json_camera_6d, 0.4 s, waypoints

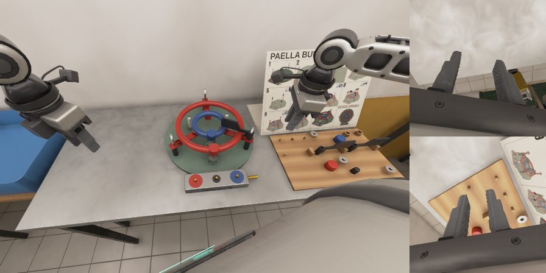R 261 -43 471, 0 63 78, 20 -76 61, 24. L -297 17 381, 0 62 79, 94 26 -20, 45. Base. Head -22 52. Camera 1340, 0 -62 -78
{"right": {"position": [0.261, -0.043, 0.471], "rotation": [-0.980, -0.155, 0.126, 0.200, -0.764, 0.614], "gripper": 0.024}, "left": {"position": [-0.297, 0.017, 0.381], "rotation": [0.329, -0.743, 0.582, 0.944, 0.258, -0.204], "gripper": 0.045}, "base": [0.000, 0.000, 0.000], "head": [-0.383, 0.899]}

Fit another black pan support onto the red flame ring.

{"right": {"position": [0.421, -0.007, 0.490], "rotation": [-0.998, 0.045, -0.036, -0.057, -0.778, 0.626], "gripper": 0.024}, "left": {"position": [-0.297, 0.017, 0.381], "rotation": [0.329, -0.743, 0.583, 0.944, 0.259, -0.203], "gripper": 0.045}, "base": [0.000, 0.000, 0.000], "head": [-0.383, 0.899]}
